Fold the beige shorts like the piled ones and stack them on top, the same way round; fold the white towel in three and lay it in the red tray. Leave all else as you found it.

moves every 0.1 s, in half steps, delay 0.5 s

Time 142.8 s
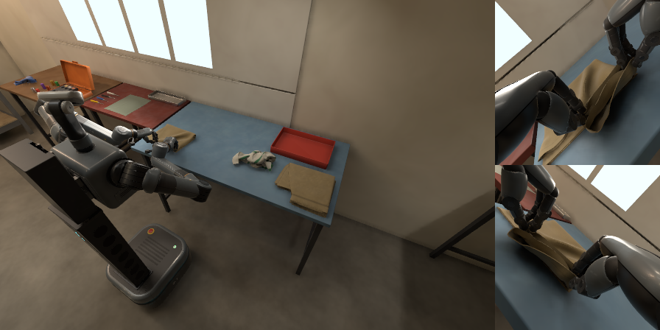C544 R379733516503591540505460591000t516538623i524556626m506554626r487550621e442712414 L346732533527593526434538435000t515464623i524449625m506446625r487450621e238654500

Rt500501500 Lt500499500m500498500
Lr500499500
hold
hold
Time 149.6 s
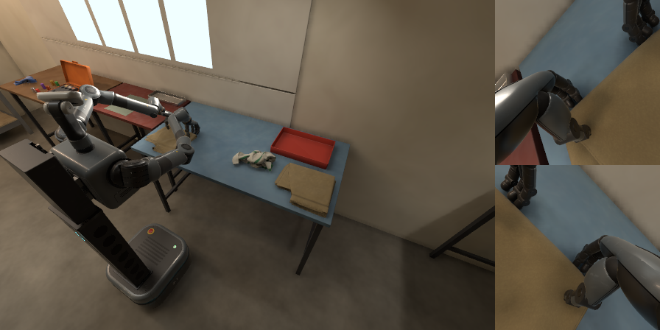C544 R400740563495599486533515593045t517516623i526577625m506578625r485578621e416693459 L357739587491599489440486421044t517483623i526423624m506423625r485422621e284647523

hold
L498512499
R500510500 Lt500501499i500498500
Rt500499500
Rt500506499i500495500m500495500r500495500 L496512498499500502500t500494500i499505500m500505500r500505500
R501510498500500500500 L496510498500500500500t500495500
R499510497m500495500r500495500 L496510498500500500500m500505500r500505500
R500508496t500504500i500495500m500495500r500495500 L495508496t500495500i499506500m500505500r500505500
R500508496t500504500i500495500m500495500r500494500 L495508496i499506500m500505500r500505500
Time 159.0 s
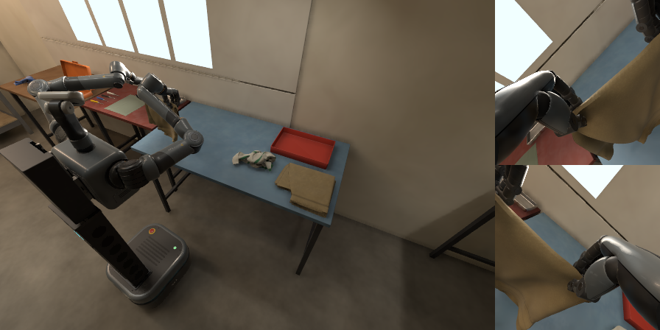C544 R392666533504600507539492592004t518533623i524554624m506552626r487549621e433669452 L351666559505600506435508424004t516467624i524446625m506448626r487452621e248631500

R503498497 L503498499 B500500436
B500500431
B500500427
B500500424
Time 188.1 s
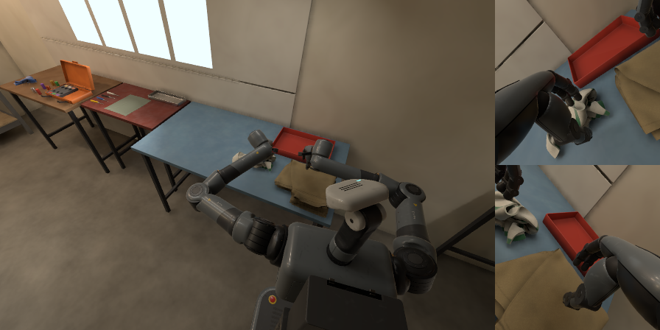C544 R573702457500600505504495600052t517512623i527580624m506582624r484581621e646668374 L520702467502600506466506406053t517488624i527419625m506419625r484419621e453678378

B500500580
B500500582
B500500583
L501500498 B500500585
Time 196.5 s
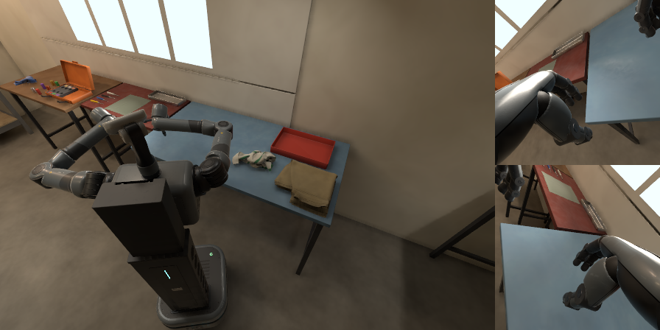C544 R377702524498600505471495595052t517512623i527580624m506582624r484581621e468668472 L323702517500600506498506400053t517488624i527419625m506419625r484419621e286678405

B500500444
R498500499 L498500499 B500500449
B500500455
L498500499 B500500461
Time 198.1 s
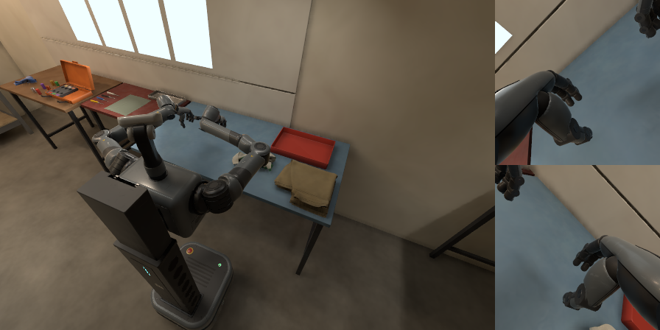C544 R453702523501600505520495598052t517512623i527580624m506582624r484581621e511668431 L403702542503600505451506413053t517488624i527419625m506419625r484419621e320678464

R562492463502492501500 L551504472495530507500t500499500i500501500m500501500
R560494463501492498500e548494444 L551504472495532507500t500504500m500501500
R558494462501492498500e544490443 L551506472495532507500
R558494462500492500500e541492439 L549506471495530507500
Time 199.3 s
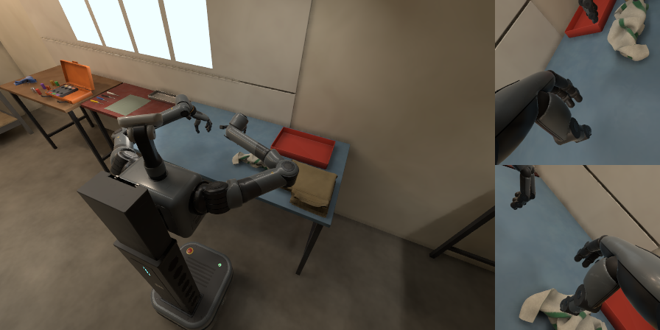C544 R487698502500600509503491600072t517503623i528591624m506591624r483591621e537667401 L431705526490599498411490456045t517484623i526422625m506422624r485422621e337682475

R552498461502490501500e506472435 L553510468501530507500
R552498461502490501500e503470434 L553512468503530508500
R550496460502490501500e498472438 L552516466502530510500
R550496460502490501500 L552516466503530508500
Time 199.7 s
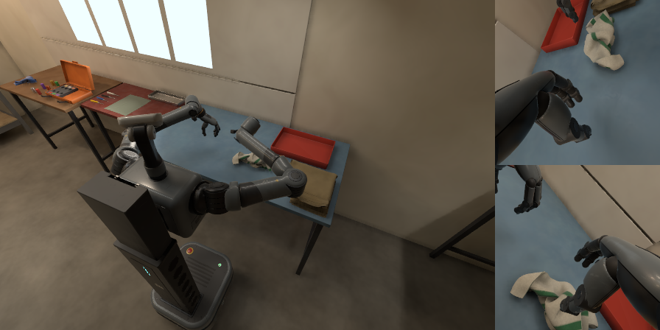C544 R499698493500599510497490599072t517503623i528591624m506591624r483591621e542665387 L442707519484599497404484478045t517484623i526422625m506422624r485422621e348682480

R548498460502490501500 L552518466503530508500
R546498459502490501500 L552520466503530508500
R546498459502490501500 L553520464503530508500
R544498458502490501500 L553522464503530508500
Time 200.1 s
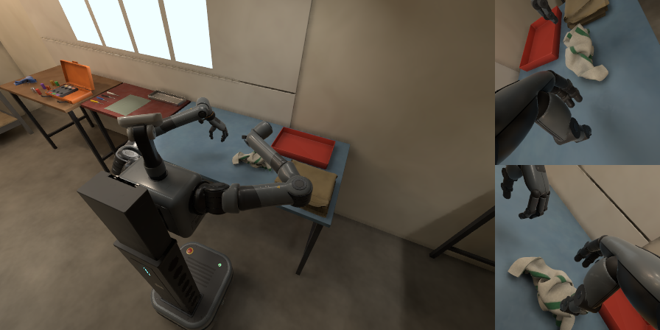C544 R510697485499599512489488599072t517503623i528591624m506591624r483591621e544659372 L454710512477597502403477501045t517484623i526422625m506422624r485422621e359682483

R542498457502490501500 L551524463502530510500
R542498457502490501500 L551526463502530510500
R542500457502490501500 L551526463503530508500
R541500456502490501500 L551526463503530508500
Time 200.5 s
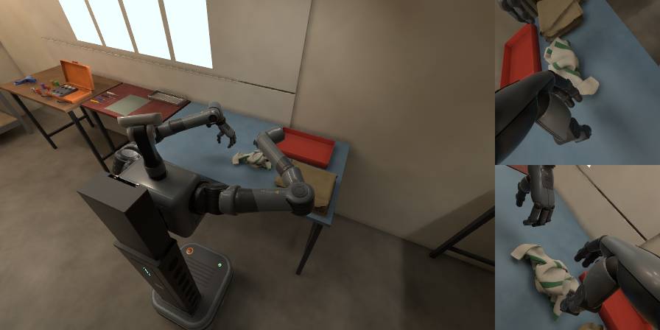C544 R521696476497599514481486597072t517503623i528591624m506591624r483591621e542653359 L465714505472596510407471523045t517484623i526422625m506422624r485422621e372682484

R537498459500490500500 L550526465501528507500
R529500467500492500500 L541522472502524505500
R521500476500494500500 L528516480503516503500
R510500487500496500500 L513506490501508503500
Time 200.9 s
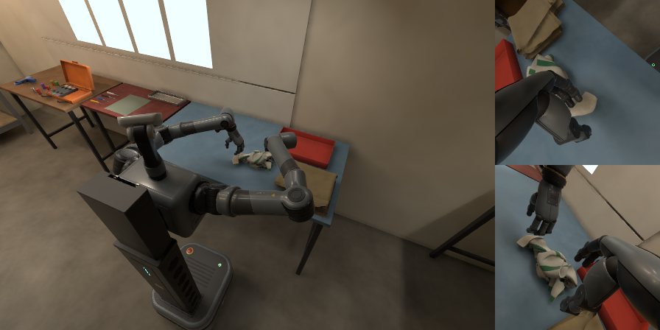C544 R530696467496599516474484595072t517503623i528591624m506591624r483591621e538646349 L476719497468593519417463543045t517484623i526422625m506422624r485422621e386681482

L503502497
hold
hold
hold
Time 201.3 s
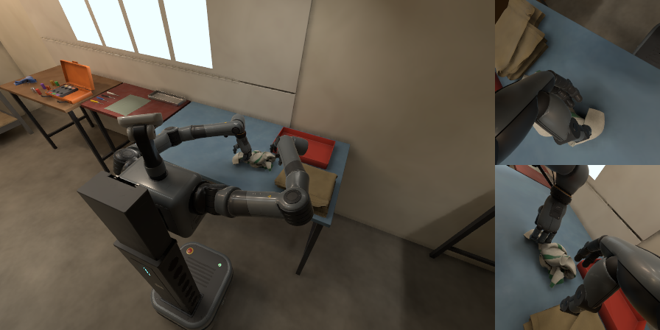C544 R538696459495598517468482593072t517503623i528591624m506591624r483591621e534641343 L486724491468591527429458557045t517484623i526422625m506422624r485422621e399681478

L499504497
L498510495
L494518493
L495524491501500498500
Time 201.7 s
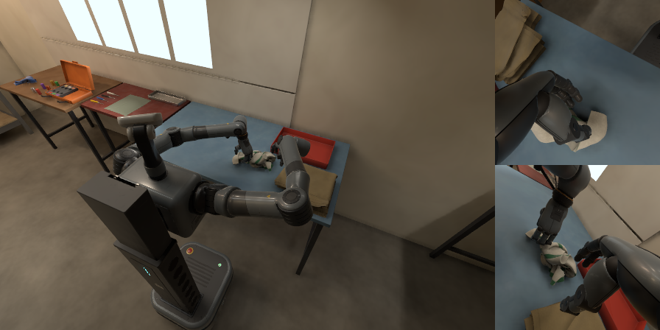C544 R538696458494598517467483593072t517503623i528591624m506591624r483591621e534640343 L487725490467591527431457559045t517484623i526422625m506422624r485422621e402680477

L496526494
L497526497
L498526499
L497526501
L493522506
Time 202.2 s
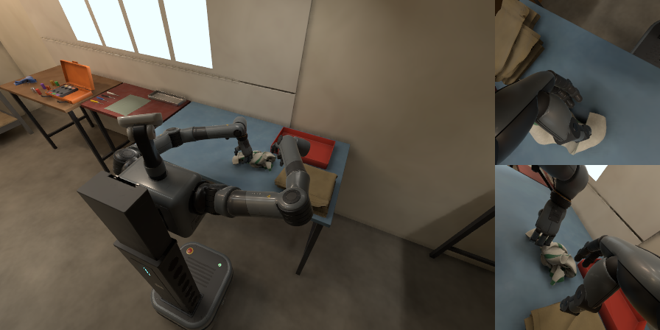C544 R538696458494598517467483593072t517503623i528591624m506591624r483591621e534640343 L487727489468591527431458559045t517484623i526422625m506422624r485422621e401682477

L487516510
L481508514
L480502515
L483500514
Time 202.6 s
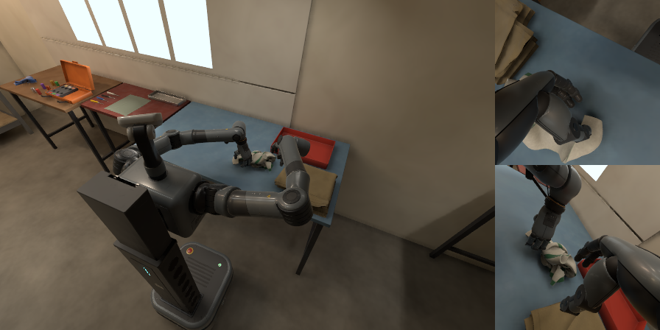C544 R538696458494598517467483593072t517503623i528591624m506591624r483591621e534640343 L486733488468591528431458559045t517484623i526422625m506422624r485422621e399685477

L487500510e488492508
L494500504e494496504
Le499496502
hold
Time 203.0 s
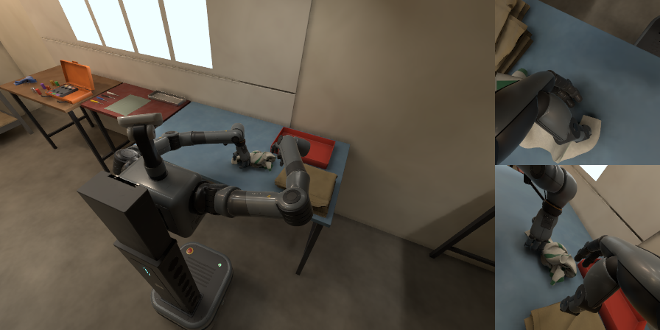C544 R538696458494598517467483593072t517503623i528591624m506591624r483591621e534640343 L484737490468591528431458558045t517484623i526422625m506422624r485422621e397687477

hold
hold
Lt500496500i500504500m500504500r500505500
Lt500495500i500505500m500505500
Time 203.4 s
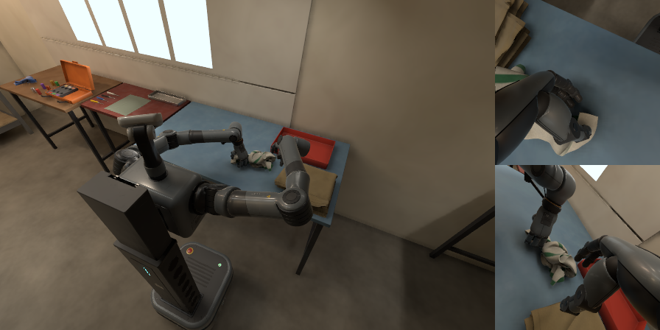C544 R538696458494598517467483593072t517503623i528591624m506591624r483591621e534641343 L481737492468591528431458559045t517484623i526422625m506422624r485422621e394686479

Lr500506500
Lt500496500i500505500m500505500r501506500
Lt500496500i500504500m500505500r501506500
Li500504500r501506500
Lt500496500i500504500m500505500r501506500
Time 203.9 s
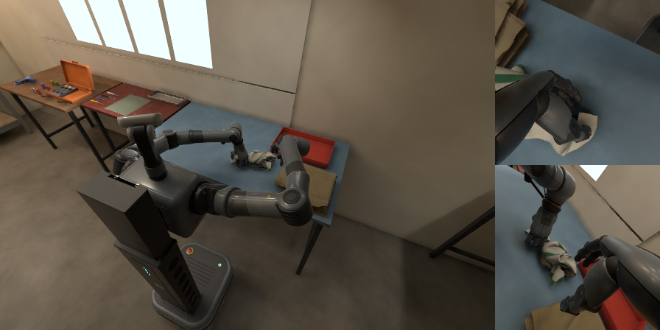C544 R538696458494598517467483593072t517503623i528591624m506591624r483591621e534640343 L481737492468591528431458559044t517483623i526423625m506423624r485423621e395686479

Lt500496500i500504500m500505500r501506500
Lt500496500i500504500r501506500
Lt500496500i500504500m500505500r501506499
Lt500496500i500504500m500505500r501506499
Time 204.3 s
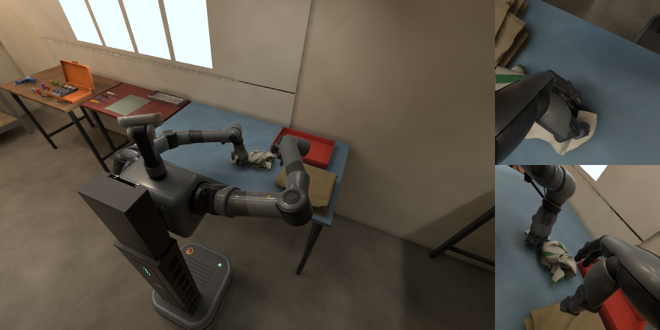C544 R538696458494598517467483593072t517503623i528591624m506591624r483591621e534640343 L481737492468591528431458559032t517478624i526429625m506430624r485431621e395686479

Lt500496500i500505500r501506500
Lt500495500i500505500m500505500
Lt500495500i500505500m500505500r500505500
Lt500495500i500505500m500505500r501506500
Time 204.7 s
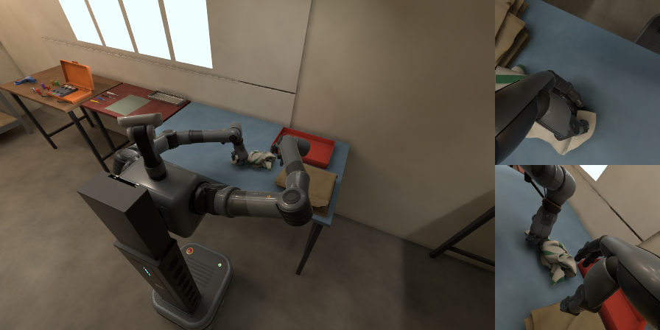C544 R538696458494598517467483593072t517503623i528591624m506591624r483591621e534641343 L481737492468591528431458559023t517474624i525434625m506435624r486438621e395686479

Lt500495500i500505500m500505500r501506500
Lt500495500i500505500m500505500r500505500
Lt500495500i499505500m500505500
Lt500494500i499506500m500505500
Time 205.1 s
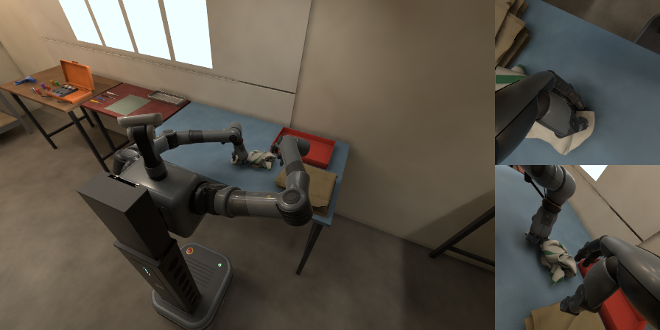C544 R538696458494598517467483593072t517503623i528591624m506591624r483591621e534641343 L481737492468591528431458559013t517469624i525439625m506440624r487445621e395686479

Lt500493500i499507499m500505500
Lt500495499i500505499m500502499
Lt501483494i499510496m500506497
Lt503473489i499514494m500510495
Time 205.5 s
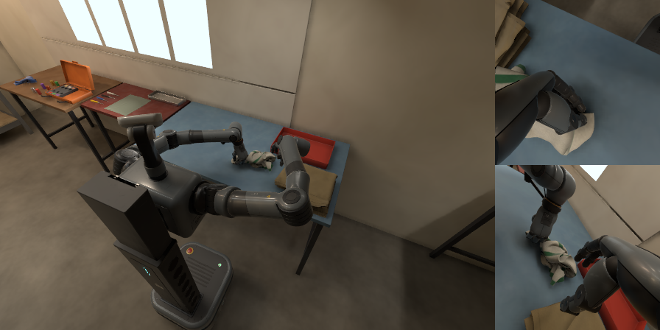C544 R538696458494598517467483593072t517503623i528591624m506591624r483591621e534641343 L481737492468591528431458559002t517464624i524445625m506447625r487451621e395686479

Lt504467484i499517492m500512494
hold
hold
hold
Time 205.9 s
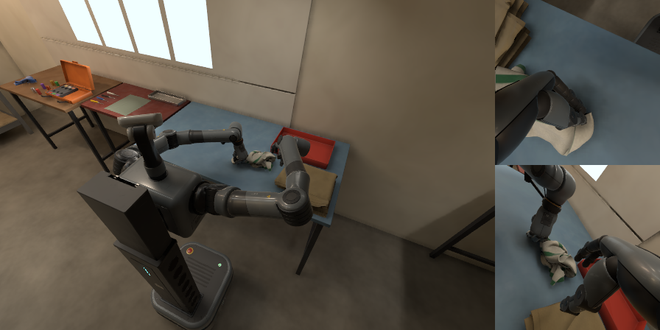C544 R538696458494598517467483593072t517503623i528591624m506591624r483591621e534641343 L481737492468591528431458559000t517462625i524450625m506449626r487452621e395686479

L497492501
L497484501498500499500
L497476501
L497470501497500497500
L497466501
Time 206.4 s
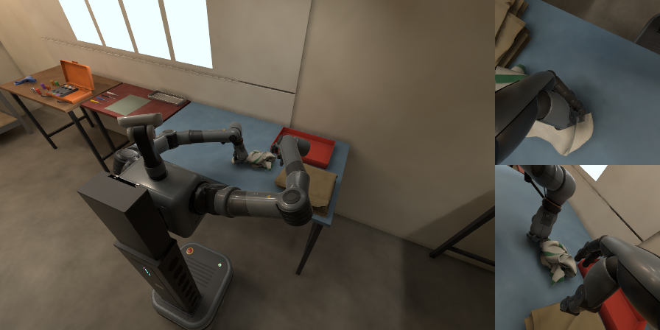C544 R538696458494598517467483593072t517503623i528591624m506591624r483591621e534641343 L481737492468591528431458559000t515458623i524452624m506450625r487453621e395686479

L497466501496500498500
L497466503
L497468503498500499500
L497474501499500497500
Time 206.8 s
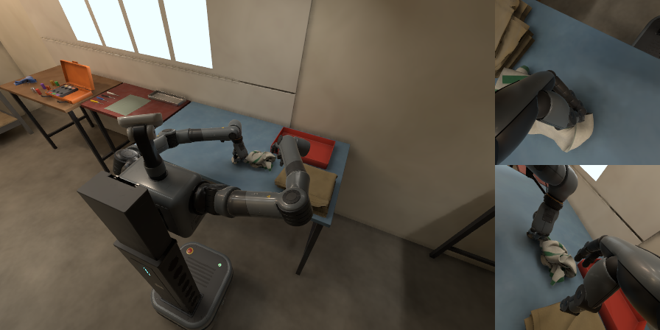C544 R538696458494598517467483593072t517503623i528591624m506591624r483591621e534641343 L481733492469591527430459559000t515458623i524452624m506450625r487452621e394685479

L498482499
L500490500498500499500
hold
hold
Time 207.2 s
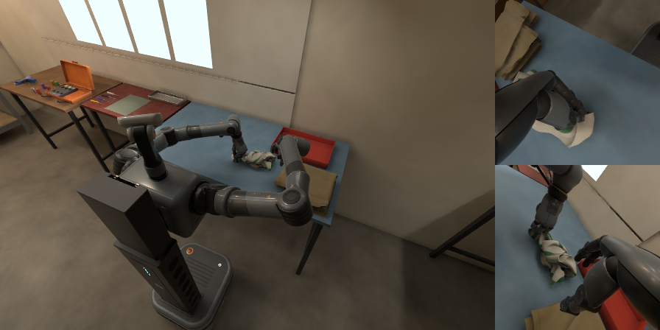C544 R538696458494598517467483593072t517503623i528591624m506591624r483591621e534641343 L480726493470592525430461560000t515458623i524452624m506450625r487452621e393682480

hold
hold
hold
L499500502499500497500t505474488i499513494m500508496r500497500
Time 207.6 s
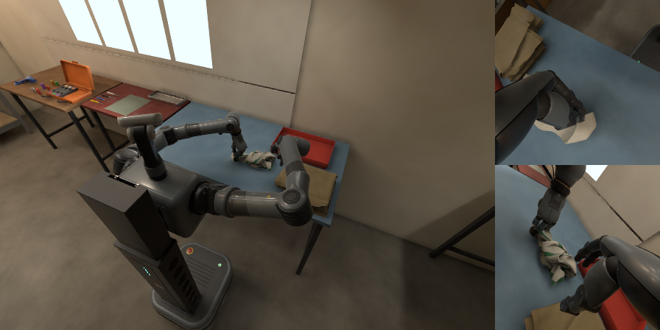C544 R538696458494598517467483593072t517503623i528591624m506591624r483591621e534641343 L480722493471593524429463560000t515458623i524452624m506450625r487453621e393681481

L498500504496498494500t502497498i501492502m500490500r499485502
L497500507493494491500t501524501i503470502m500468502r497468502
L494500508492492488500t499537500i504461500m500466500r497467500
L494500508490490487500t501539500i503466498m500473498r497471498
L496502509490490487500t501523499i502482498m500486498
L497504507492492488500t501509499m500493499
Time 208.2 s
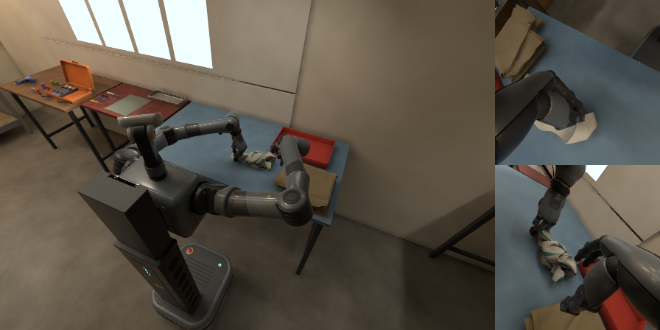C544 R538696458494598517467483593072t517503623i528591624m506591624r483591621e534640343 L480722493473593523429464560000t515458623i524451624m506450625r487451621e392681481

L498504506492492488500t500502500i500499500
L498504506490492487500
L498504506490492487500
L497508503492492488500
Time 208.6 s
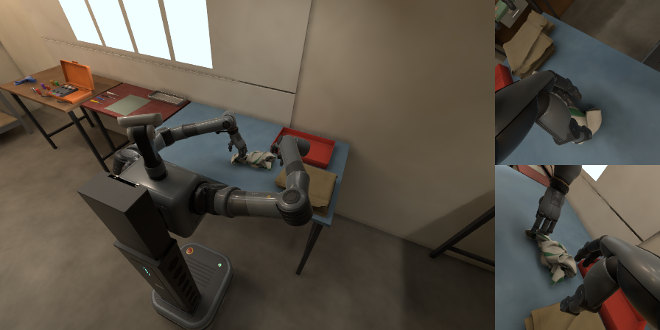C544 R538696458494598517467483593072t517503623i528591624m506591624r483591621e534641343 L479722494480597515422475557061t516492624i527413625m506415625r484414622e388684481

L497512503492494488500
L497522501493496491500
L500528500496498494500
L500530500497500497500
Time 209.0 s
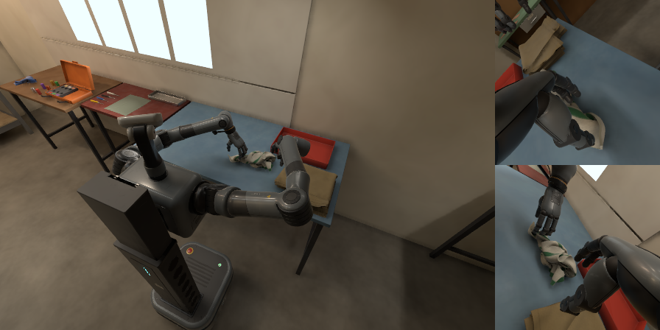C544 R538696458494598517467483593072t517503623i528591624m506591624r483591621e534641343 L479723496489599508417486554070t517497624i527410625m506410625r484410621e383687481

L500532500499500497500
L497530501499500497500
L497530501497500497500
L500524500
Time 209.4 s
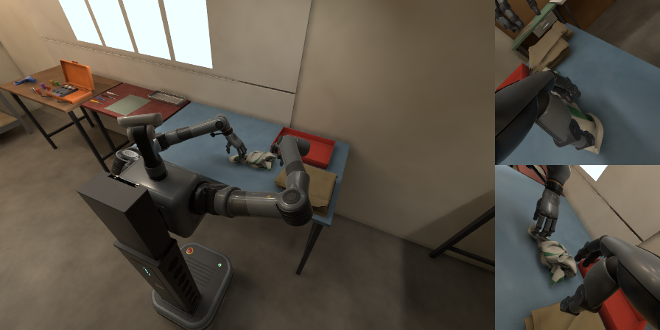C544 R538696458494598517467483593072t517503623i528591624m506591624r483591621e534641343 L479727496496600502414496551070t517497624i527410625m506410625r484410621e379692480

L501516498499500497500
L501510498
hold
hold
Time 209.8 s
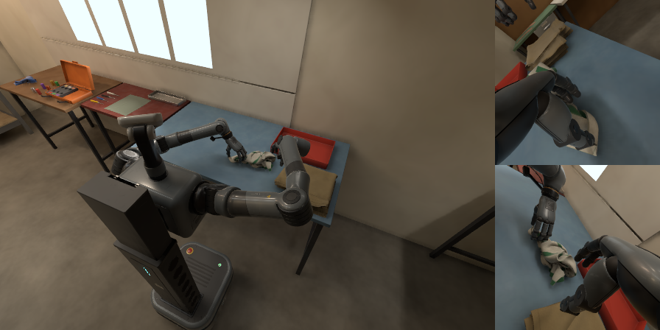C544 R538696458494598517467483593072t517503623i528591624m506591624r483591621e534640343 L479734496499600501414499551070t517497624i527410625m506410625r484410621e378696479

hold
Lr500501500
hold
hold
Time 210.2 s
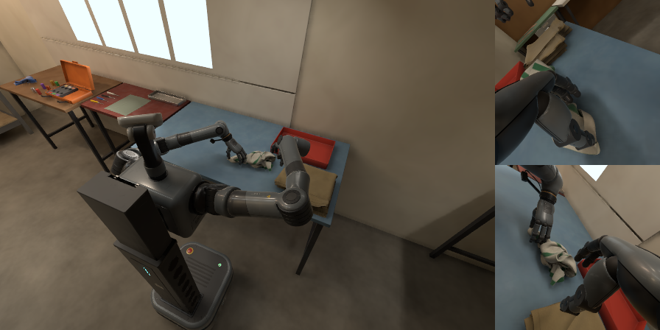C544 R538696458494598517467483593072t517503623i528591624m506591624r483591621e534641343 L479737496500600500414500551070t517497624i527410625m506410625r484410621e378698478

L500492500
L500484500
L499476502
L497472501502500501500
L497468501r500499500
L497468503
L492470503
L487472505
L483476508
